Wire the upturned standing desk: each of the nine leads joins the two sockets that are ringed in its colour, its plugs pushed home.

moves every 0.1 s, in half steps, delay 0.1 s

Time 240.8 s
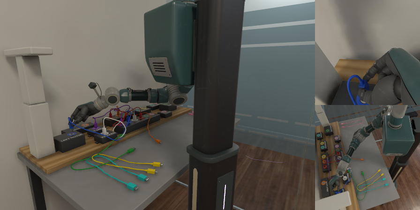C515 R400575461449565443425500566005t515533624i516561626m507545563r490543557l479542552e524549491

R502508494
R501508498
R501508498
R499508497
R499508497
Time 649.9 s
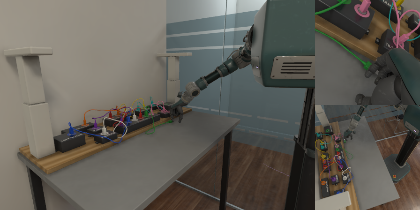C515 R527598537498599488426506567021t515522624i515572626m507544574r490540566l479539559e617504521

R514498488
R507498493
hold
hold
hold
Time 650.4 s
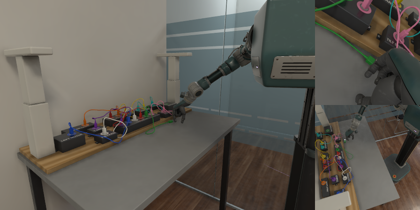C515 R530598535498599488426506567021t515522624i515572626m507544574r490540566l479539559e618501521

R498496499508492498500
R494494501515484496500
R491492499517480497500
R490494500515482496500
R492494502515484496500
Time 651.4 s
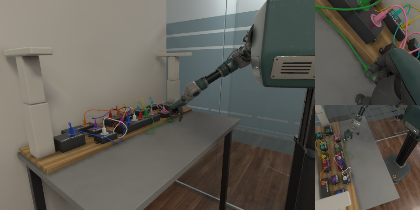C515 R526596537504599510412498547021t515522624i515572626m507544574r490540566l479539559e616504521

R488496504515484496500
R489498502514482497500
R489500502514482497500
R491498503515484496500
R491498503515484496500
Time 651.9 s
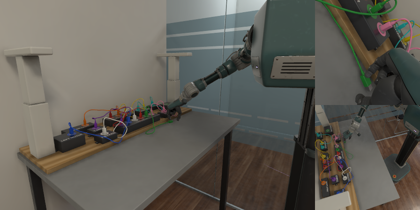C515 R522596539504597524405496532021t515522624i515572626m507544574r490540566l479539559e615507521

R489500502515484496500
R489502502512484496500
R491502503512484496500
R493500503514484497500
R494502501514484497500
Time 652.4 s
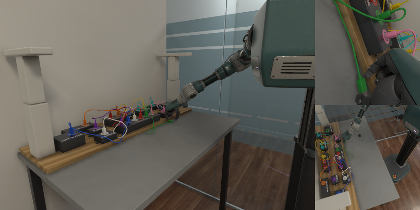C515 R520596541504593536402497518021t515522624i515572626m507544574r490540566l479539559e613509520

R494504501514484497500
R494504501515484496500
R497508501515482496500
R497510501515482496500
R500514500512486496500
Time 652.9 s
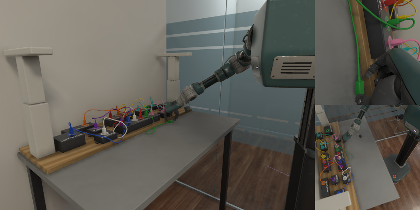C515 R518598543500588548400499502021t515522624i515572626m507544574r490540566l479539559e612511520

R500514500507492497500
R501512498503496499500
R502508497
R505504493500502500500
R506500492500506500500
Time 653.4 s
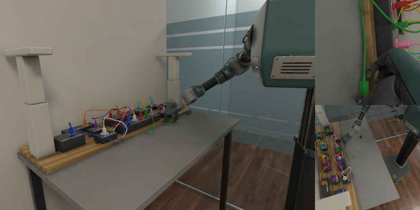C515 R518601543498585552400500497021t515522624i515572626m507544574r490540566l479539559e612514519

R508498489499514502500
R513496485496524502500
R515496481494532501500
R515498479493538500500
R515498479492540502500
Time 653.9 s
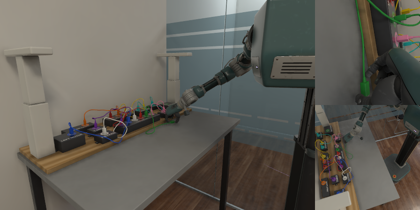C515 R521601540508587549401500516021t515522624i515572626m507544574r490540566l479539559e612515519

R515498479493538503500e492512497
R514498480493538503500
R511498481496538502500
R509498484496534502500
R506498487499528502500
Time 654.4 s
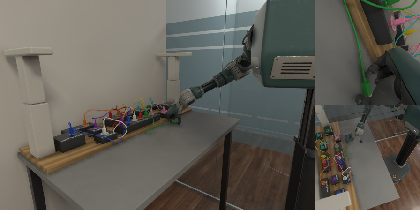C515 R524601535521590538413500549021t515522624i515572626m507544574r490540566l479539559e610520517

R503498492500518500500
hold
hold
hold
hold
R499498502500512500500
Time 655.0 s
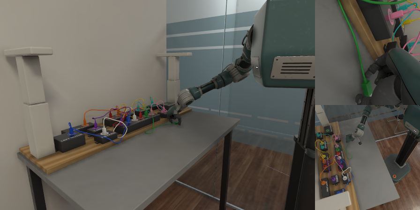C515 R525601534525590535418500558021t515522624i515572626m507544574r490540566l479539559e609523516

R499500509500524500500
R498500513501534498500
R500500514504538498500
R502500511503538499500
R506502509501538498500
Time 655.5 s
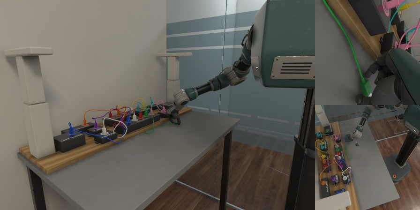C515 R525601536533590529433500574021t515522624i515572626m507544574r490540566l479539559e604529514

R508500506501536498500i500500499
R508500503502530497500
R506500502501518498500
hold
Rt500504500i500497500
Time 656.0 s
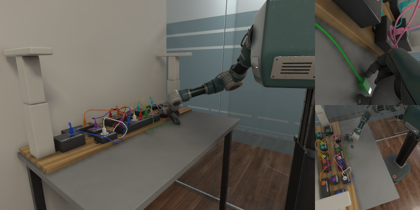C515 R526601538541589520455500590021t515522624i515572625m507544574r490540566l479539559e598534511

Rt500508499i500493499m500500497r500501498l500501498
Rr500500497l501500497
Rt500502500i500497500m500500497r500500497l501500497
R501500498t500493501i500506501m499500502r500500502l500500502
Rr500500502l500500502
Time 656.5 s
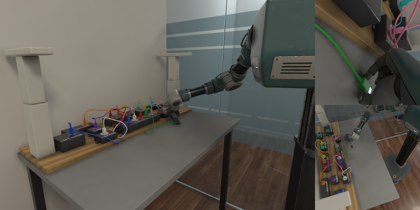C515 R526602538541589520456500590011t515529623i515566624m507544571r490540563l479539557e598534511

R501500498t500493501i499506501r500500502
Ri499504501m500500501r500500501l500500501
Rt500497500
Ri500503500m500500501
Rt500506500i500495500
Rt500506500
Rt500506500i500494500
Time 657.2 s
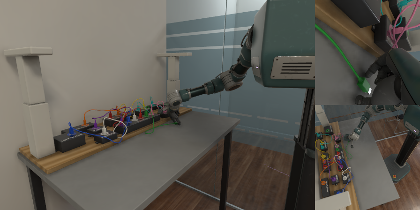C515 R526601538541589520456500590022t515521624i515572626m506544574r490540566l478539559e598534511

Rt501505500i501493500
Rt501505500i501493500
Rt500505500i501492500
Rt500504500i501492499
Rt500505500i501491499
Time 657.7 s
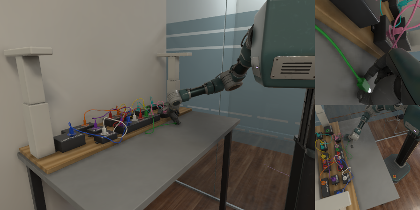C515 R526601539541589520456500590009t515530625i515565626m506544574r490540566l478539559e598534511

Rt500505500i501492499
Rt500504499i501494498
Rt501510497i502488496m500500497r500500498l500500498
R502502497t502515494i503483493r500500497l501500497
R502500497500496500500t502516494m500500497r500500497
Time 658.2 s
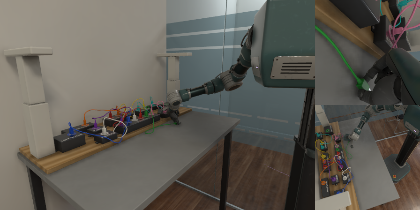C515 R526601539541589520456500590005t515532625i515560626m506544574r490540565l478539559e598534511

R505496496500492500500t502517495i503482494m500500497r500500497l501501497
R509492494500484500500i503483494m500500497r500500497
R512488494500478500500t501512496i502488496m500500497r500500497l500500498
R513486492500470500500t501508498i501492498m500500497r500500497l500500498
R513488492500464500500t501509498m500500497l500500498
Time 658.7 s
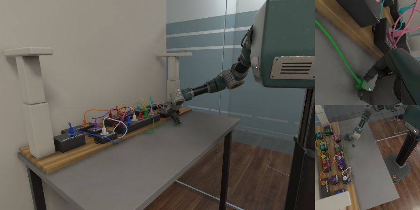C515 R527600538538589524447500585004t515532625i516559626m506544569r490540560l479540555e602531513

R516492491500462500500m500500497r500501498l500501498e538450522
R517494490500462500500m500500497
R515496489500460500500
R514498488500460500500r499502499
R515498486500460500500
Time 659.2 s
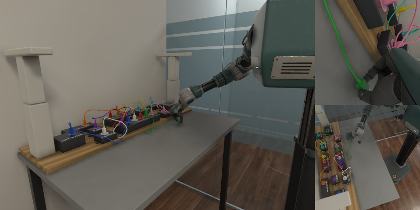C515 R530599536530589535424500565005t515532625i515560626m506544565r490541558l479541552e611520517

R516498484500462500500
R516498484500462500500
R514498483500460500500
R514500483498460499500
R514500483497460501500
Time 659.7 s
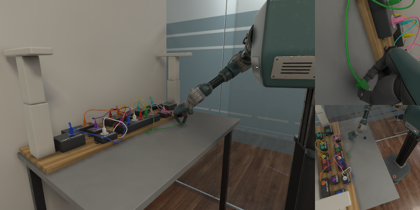C515 R534599533514589544405500531005t515532625i515560626m506544564r490542557l478541552e617508520

R510498485499462502500
R509498487500462500500
R507498486500462500500
R506500487500460500500
R503500485500460500500
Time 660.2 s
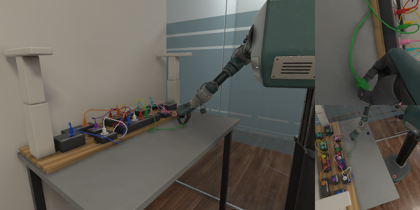C515 R536599529498589546400500496005t515532625i515560626m506544564r490542557l478541552e620499521

R502498487498462499500
R500498486498462499500
R498498489500460500500
R498498489500466500500
R500498493500478500500
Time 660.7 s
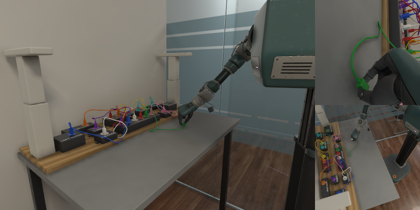C515 R535599526482589542408500461005t515532625i515560626m506544564r490542557l478541552e621494521

R496498495500488500500
R496498495500490500500
R496498495500490500500
R496500492499488502500
R494500491499488502500
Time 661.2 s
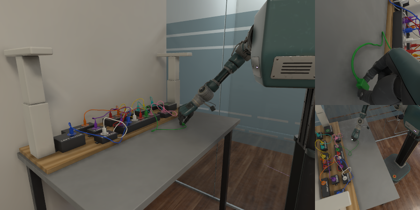C515 R535599525477589539414501448005t515532625i515560626m506544564r490542557l478541552e621494521

R501500496500488500500e527534489
R498500499500478500500e539554483
R499496502501468498500
R496492502503462499500t502510497i502490497e535568474
R491498496500460500500t502509497i502491497l500501500
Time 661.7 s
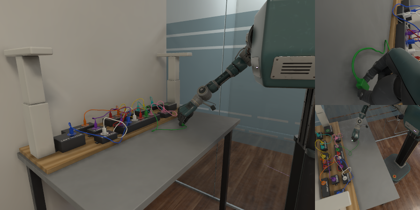C515 R534599524471589534425500434005t515532625i515560626m506544564r490542557l478541552e627502518

R489500495500460500500t502510497i502489497
R487498494500462500500t501512496i501488496m500501499r500501499l500501499
R489498495498462499500t501509497i501491497
R490500498498460499500l501500500
R488500499498460499500t500509498m500500501r500500501
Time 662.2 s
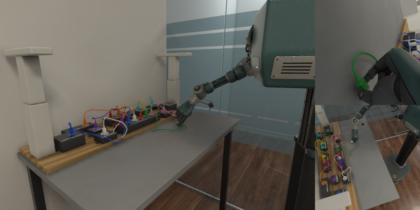C515 R531599524460589522453500412005t516532624i516559626m506545563r490543556l478542551e627515515

R487500501500462500500
R487502501500462500500
R487506498498462499500
R487506501498466499500
R490506500500472500500
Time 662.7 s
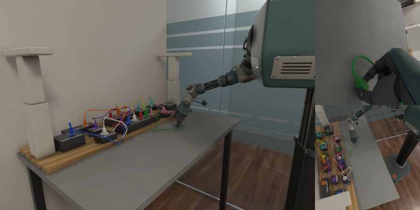C515 R527600524455589506486500401005t515532625i516560626m506545564r490543557l479542552e617525514

R493508500500480500500
R496508499501486498500
hold
Rt501511497i501490497
Rt502513496i502488496m500500499r500500499
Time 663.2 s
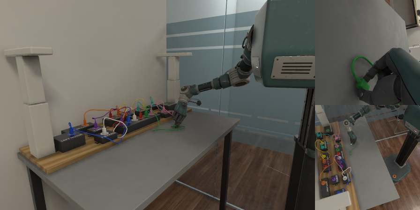C515 R525601524455589498503500400005t515532625i516559626m506545564r490543557l479542552e609529513

Rt502514496i502487496
Rt501510497i501490497
Rt500503499i500497499
R501502498t500499500i500501500m500500501r500500501
R501500498t500499500i500502500
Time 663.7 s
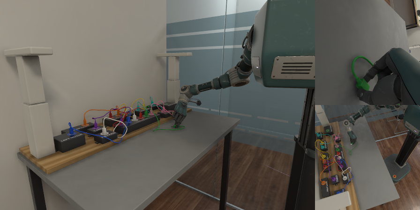C515 R525601524455589498503500400006t515531625i515560626m506545564r490543557l479542552e609529513

Rt500498500i500502500
R501498496t500498500i500503500
R501496496t500494500i499508500m500500502r500499501l500499501
Rt500490499i499514499m500501503r500498503l500500503
R501492498t500493500i500509500m500499506r500499503l500498505
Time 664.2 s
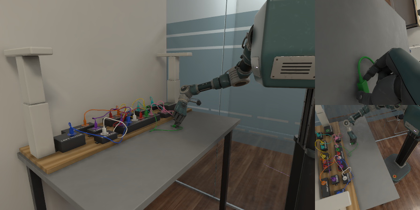C515 R525601524455589498503500400014t515526625i515566626m506545566r490542558l478541552e609529513

R501480498i500503500m500499504l500499503
R501470498t500501500m500499505r500500502
R501462498t500501500m500500502r500500502l500500502
R501460498m500500502r500500502
R501464498m500500502r500500502
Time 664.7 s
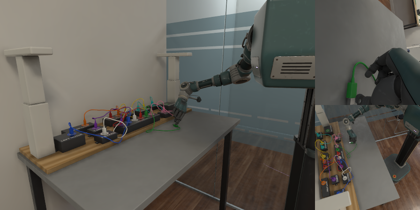C515 R525594524455589499503500400021t515522625i515572626m506544572r490541562l478540557e611526515

R501476498r500500502l500500501
Rr500500502
hold
R501498496r500499501l501499501
Rr500499501
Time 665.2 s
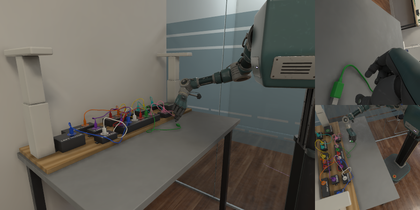C515 R525590525455589499503500400021t515522625i515572626m507544574r490541565l478540559e612523516

hold
hold
hold
hold
hold
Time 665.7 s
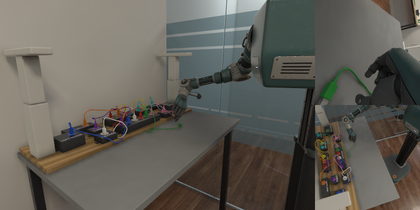C515 R525590524455589499503500400021t515522625i515572626m507544574r490540566l479539559e612523516

hold
hold
hold
hold
hold
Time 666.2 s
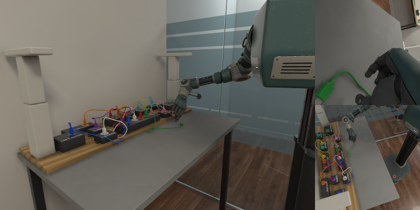C515 R525590524455589499503500400021t515522625i515572626m507544574r490540566l479539559e612523516

hold
hold
hold
hold
R501490498t500503500i500497500
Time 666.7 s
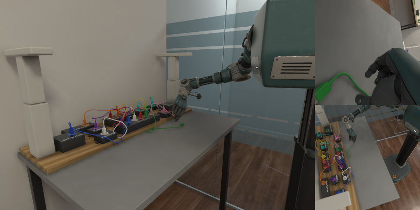C515 R525590524455589498503500400021t515522625i515572626m507544574r490540566l479539559e612523516

R501482498500498500500t500503499
R503480499501494498500t501508498i501492498m500499499r500500499l500500499
R503484499502490494500t500501500i500498500m500499500r500500501l500500501
R503490499501482488500t500505499i500495499r500500499l500500499
R502492501501476484500t499498501i499501501r500500501l500500501
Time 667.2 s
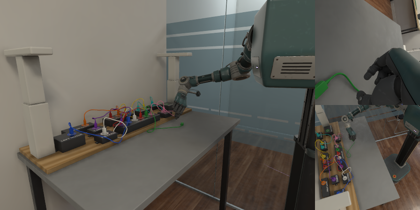C515 R525587525458591497508500400013t516527624i516567625m507543573r490540566l479539559e611521517

R502492501504470481500t500502500i500497500r500500499l501500500
R503492502505468479500t500498501i500502501r500500501l500500501
R504492501505468479500
R503492499506468480500
R503492499508468481500
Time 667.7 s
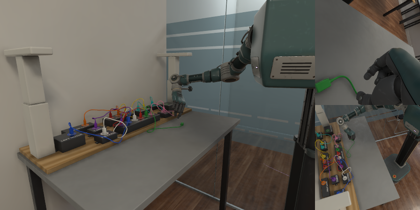C515 R527586526476597491535500406014t515526624i515567626m507543574r490540566l478539560e598524517

R503492499508468481500
R504492501511470481500
R504494501513468482500e460488499
R503492499513468485500
R504492501513468485500e464480502
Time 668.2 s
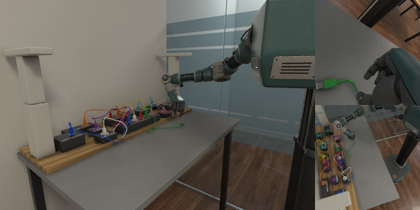C515 R528584527494600495560500420014t515526624i515567626m507543574r490540566l478539560e586523516

R504492501513468485500e469478503
R504492501516468484500e472478502
R504492498516470487500e476482503
R504492498518468488500e482480502
R506494499518468488500e483480503
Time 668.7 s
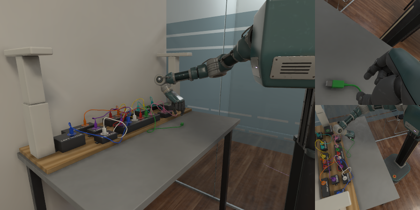C515 R529583528506599509580500440014t515526624i515567626m507543574r490540566l478539560e580518517

R506494499517468490500
R506494499518468491500e488480504
R506494499518470491500
R506494499519470494500e492476504
R507498497516472494500e492478504
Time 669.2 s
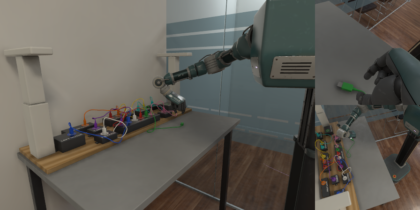C515 R531582529510596527594500466014t515526624i515567626m507543574r490540566l478539560e577512518

R506514499512480496500e492484502
R504532498508488498500e485498497
R502540497e485506494
R502534497503498499500
R502520497
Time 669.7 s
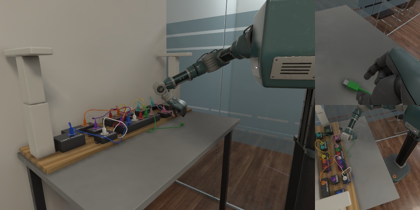C515 R531588530508593537598500478014t515526624i515567626m507543574r490540566l478539560e574510518

hold
hold
R501498498
R503500499
R506512499514500497500
R510524500529502493500
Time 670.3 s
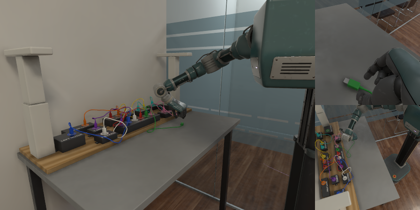C515 R532590530508592538598500479014t515526624i515567626m507543574r490540566l478539560e573511517

R513530499537502492500
R513532502537504492500
R510532500537504492500
R507532497536502493500
R505530496523500494500
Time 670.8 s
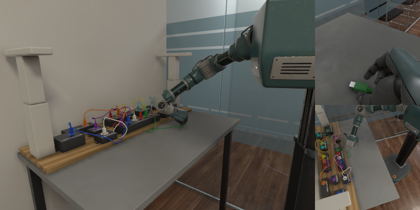C515 R534598531516575565597500476014t515526624i515567626m507543574r490540566l478539560e567518513

R504524498
R504514498
hold
Rt499500500
Rt498500500
Rt498504500i499496500
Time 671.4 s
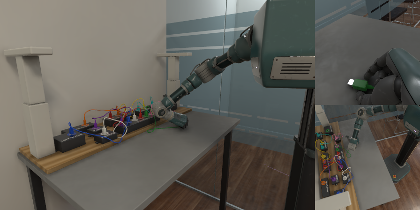C515 R535602532518569570597500476014t516526625i516567626m507543574r490540566l478539560e564522509

Rt499506500i500494500
Ri500493500
Rt499505499i501492499
Rt499505500i501492500
Rt499501499i500496499
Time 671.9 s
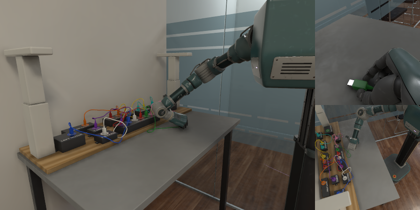C515 R535602532518569570597500476006t516531625i516561626m507543574r490540566l478539560e564522509

Rt499509497i501490496m500500499r500500498l501500498
Rt500516494i502484493m500500497r500500497l501500497
R499498497t501521493i503480492r500500497
R499482497m500500497r500500497l501500497
R499462497m500500497r500500497
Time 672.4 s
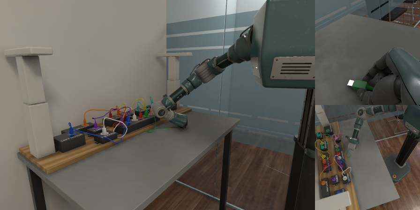C515 R535602532518570570597499476004t516532624i516558626m507543571r490540563l479539557e564522509

R499440502497498501500t501514496i503486495m500500497r500500497l501500498e507456522
R498432506493494500500t500509498i501491497m500500497r500500497l500500498e506438526
R494434513487486498500i502490497m500500497l500500498e509436526
R492444519481478496500i501491497m500500497r500501497l500500498e516448523
R488448524476474496500t501510497m500500497l500501498
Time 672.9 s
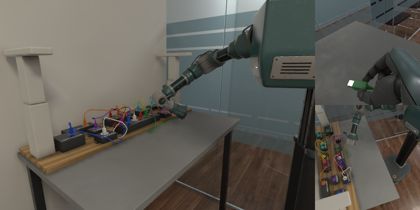C515 R534587533513574566599497483005t515531625i516559626m507544566r491540559l479539554e566511515

R488448528472470495500
R485448529473468493500m500501498r499501499l500501499
R485450529475466495500
R483454527477466494500
R485456529479464492500m500501499r500501499l500501499
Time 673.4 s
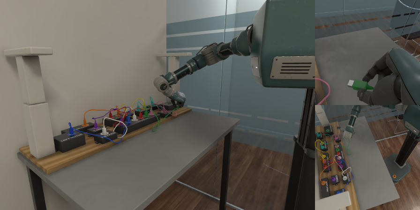C515 R529575541500588548599493513005t516532624i516559626m507545563r490541557l479540552e573500520

R485458529479464492500
R485460529480462491500
R485464529482462490500
R485466529482462490500
R485468529484462491500
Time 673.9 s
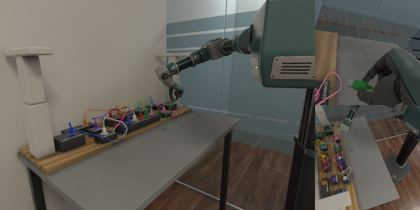C515 R525566547495595531590491543005t516532624i516559626m507545562r490542556l478541551e580493522

R487468530485462490500
R487472530486460488500
R487474530489460488500
R488476531490460486500
R488478531490460486500
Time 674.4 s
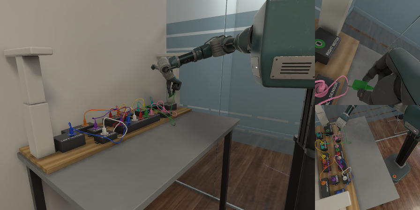C515 R521559556497599515566491575005t516532624i516559626m507545562r490542556l478541551e584489523

R488480531492460487500
R489484529493460485500
R491486530494460484500
R490486532496460485500
R492490533497460483500
